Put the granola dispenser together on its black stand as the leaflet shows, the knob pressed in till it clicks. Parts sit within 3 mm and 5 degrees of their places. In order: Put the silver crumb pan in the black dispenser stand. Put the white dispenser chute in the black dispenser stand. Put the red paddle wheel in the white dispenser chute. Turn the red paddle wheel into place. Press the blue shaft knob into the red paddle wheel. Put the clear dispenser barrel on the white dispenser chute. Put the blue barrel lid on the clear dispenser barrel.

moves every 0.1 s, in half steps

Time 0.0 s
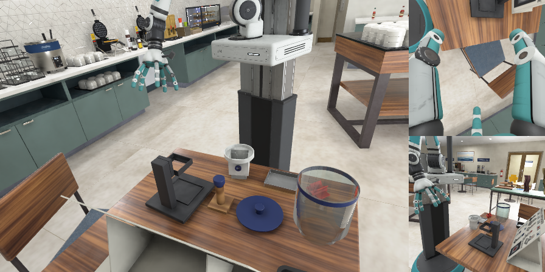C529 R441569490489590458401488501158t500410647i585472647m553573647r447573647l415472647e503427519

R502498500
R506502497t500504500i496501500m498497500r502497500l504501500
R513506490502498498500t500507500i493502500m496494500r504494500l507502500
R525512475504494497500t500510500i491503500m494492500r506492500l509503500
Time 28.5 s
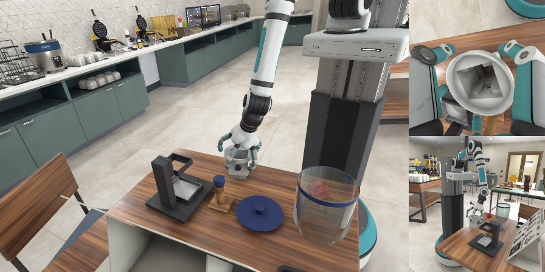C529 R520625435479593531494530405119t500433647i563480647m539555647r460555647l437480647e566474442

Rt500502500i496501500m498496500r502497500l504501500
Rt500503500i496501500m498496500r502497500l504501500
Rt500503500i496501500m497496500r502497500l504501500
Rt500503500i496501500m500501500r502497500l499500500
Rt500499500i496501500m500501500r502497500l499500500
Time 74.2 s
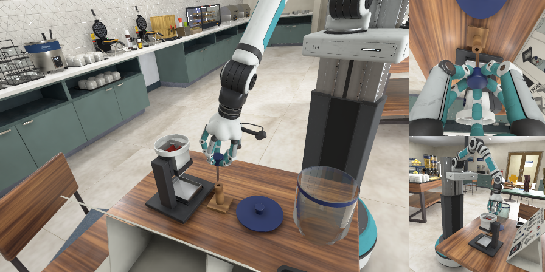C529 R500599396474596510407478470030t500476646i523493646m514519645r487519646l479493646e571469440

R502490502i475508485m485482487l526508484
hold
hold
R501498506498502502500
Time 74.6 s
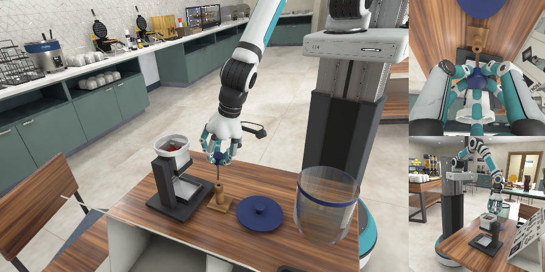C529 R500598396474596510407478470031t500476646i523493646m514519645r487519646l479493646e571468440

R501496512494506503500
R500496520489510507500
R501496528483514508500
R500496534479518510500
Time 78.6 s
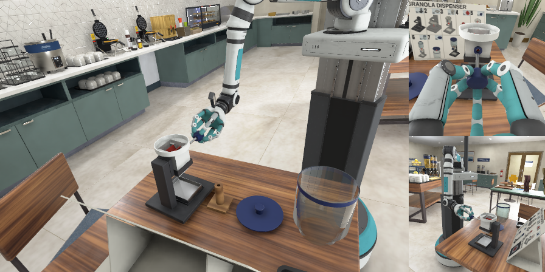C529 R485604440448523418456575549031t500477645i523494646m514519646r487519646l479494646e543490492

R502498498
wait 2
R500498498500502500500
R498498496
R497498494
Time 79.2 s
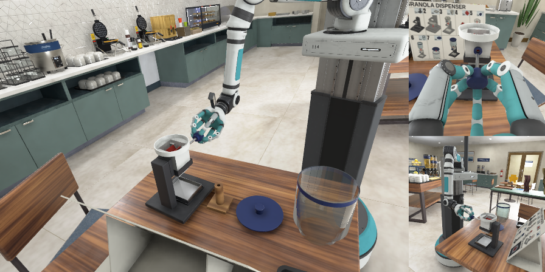C529 R485604439447523418457575549031t500477645i523494646m514519646r487519646l479494646e543490491

R493496491500502500500
R491496487
R490498483
R488498480
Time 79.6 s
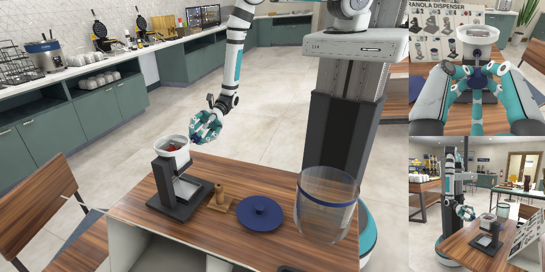C529 R483604437446523419457575550031t500477645i523494646m514519646r487519646l479494646e543491489

R486498478
R485498476
R483498472
R483496470
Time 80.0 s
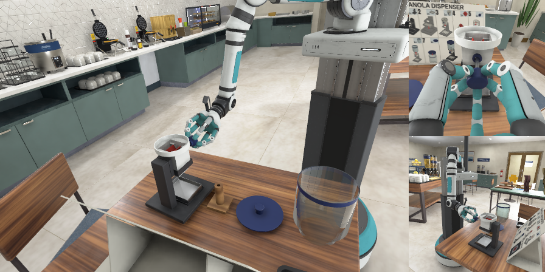C529 R479604431446523419457576550031t500477645i523494646m514519646r487519646l479494646e543492485

R481496470
R483498472
R485498476
R488498480
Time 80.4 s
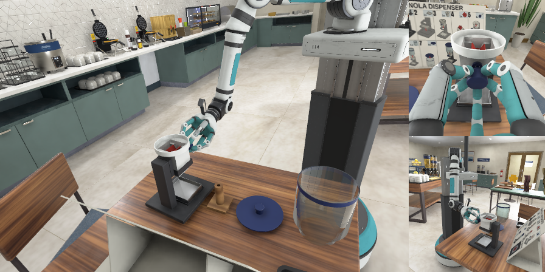C529 R475604425446523419457575550031t500477645i523494646m514519646r487519646l479494646e544493481

R490498483
R493498487
R497498492
R497498494t501519490i472510482m484479485r517477483l528509482
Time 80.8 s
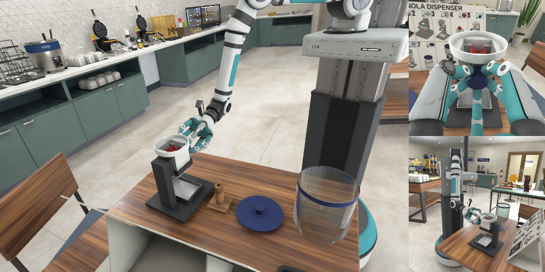C529 R474604422446523419458576550031t500477645i523494646m514519646r487519646l479494646e544494479

R497498494t501521488i469511479m482476482r519474480l531510479
Rt501523486i466511475m480474479r520472476l534511475
R498498498
R502498502t501523486
R505498507t501523486
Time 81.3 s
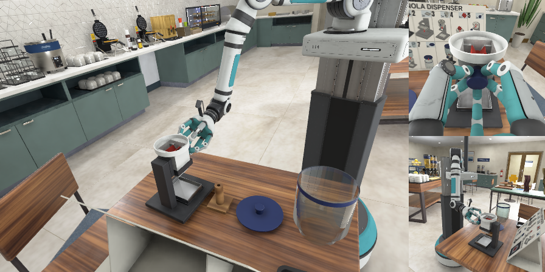C529 R474604422446523419457576550030t500477645i523494646m514519646r487519646l479494646e544494479

R507498507
R507498509t501518490i473510482m484480485r517477483l527509482
Rt501516492i475509485m486482488r515479486l525508485
Rt501519490i472510482m484479485r517477483l528509482
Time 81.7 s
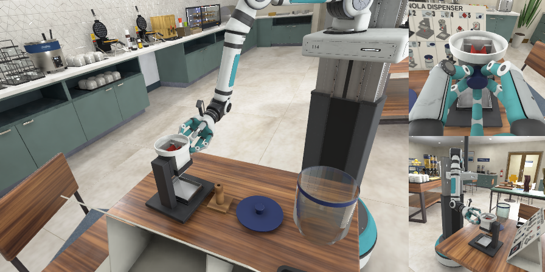C529 R474604423446523419457575550031t500477645i523494646m514519646r487519646l479494646e544494480

Rt501521488i469511479m482476482r519474479l531510479
Rt501523486i466511475m480474479r521471476l534511475
hold
R504496502t501523486
R500498500t501518490i473509483m485479485r516477483l527509483
R500498500t500506497i490503495m494492496r506492495l510503495
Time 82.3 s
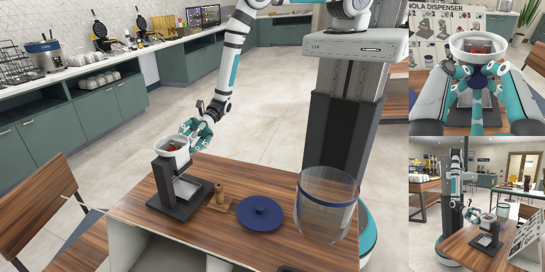C529 R474604423446523419457576550031t500477645i523494646m514519646r487519646l479494646e544494480

Rt500499500i500500501m500500501r500500501l500500501
Ri501500500m500501500r500501500l499500500
hold
Rt500500499i500500499m500500499r500500499l500500499
Rt500498499i502500499m501502499r499502499l498499499
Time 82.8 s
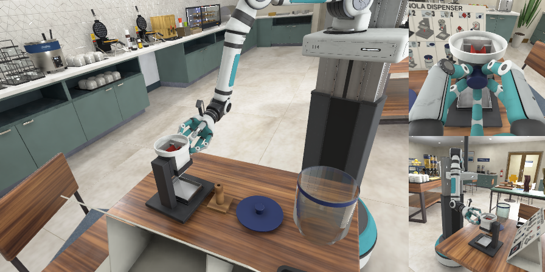C529 R474604423446523419457575550035t500474646i526493646m515521646r486521646l476493647e544494480

Rt500496499i504499499m502503499r498503499l496499499
Rt500496500m502503499
Rt500498501i502499500m502502500r498503500l496499500
R504498502t500499501i501499501m501501501r498502501l497499501
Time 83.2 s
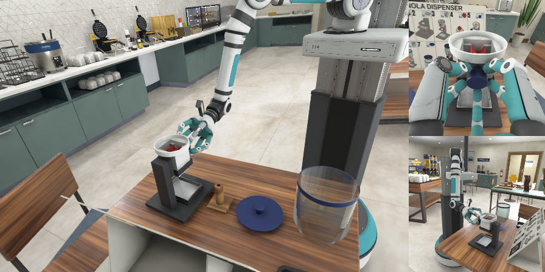C529 R474604423446523419457575550042t500471645i529492646m517524645r484524646l473492646e544494480

R509498509t500499501m501501501r498501501l498499501
R516496520i500499501
R524496535l499499500
R531498544
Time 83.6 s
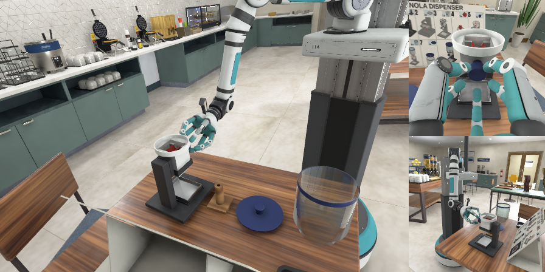C529 R477604428446523419457575550044t500470646i529491647m518525646r482525646l471491647e543493482

R528498540
R519498528
R510498513
R505498505
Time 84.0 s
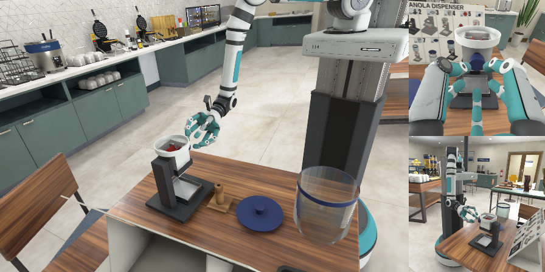C529 R481604433446523419457575550044t500470646i529491647m518525646r482525646l470491646e543491487

hold
hold
R506498497504502500500
R513496491508504501500
R522492483516504502500
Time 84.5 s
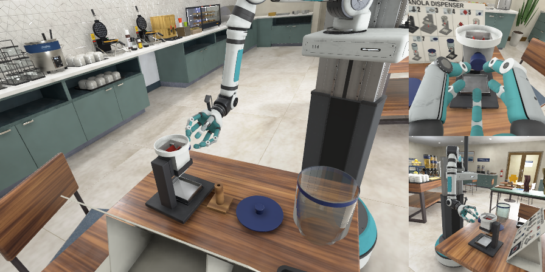C529 R482604432445525420458574553044t500470646i529491647m518525646r482525646l470491646e544490485

R531490476522506503500t500497500i502499499m502502500r499502500l498499500
R538486468528506503500t500494500i505498499m504505500r497504500l495498500
R542486465534504504500t500491500i508497500m506507500r495507500l492497500
R547486463536502504500t500490500i511496500m506509500r493509500l490497500
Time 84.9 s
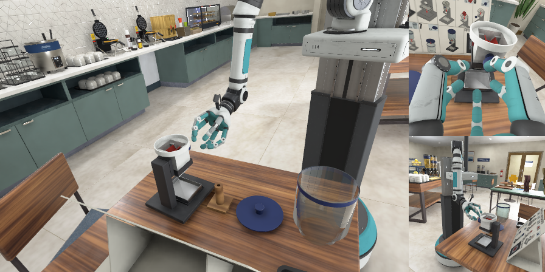C529 R488602428442537427458563565051t500466646i532490646m520527646r481527646l468490646e548478476

R549486463536500504500t500489500i511496500m507509500r493510500l489496500
R547484463536498504500t500489500i512496500m507510500r493510500l489496500
R547484461536496504500t500489500i511496500m507510500r493510500l489496500
R549484460536494504500t500489500i512496500m507510500r493509500l489497500
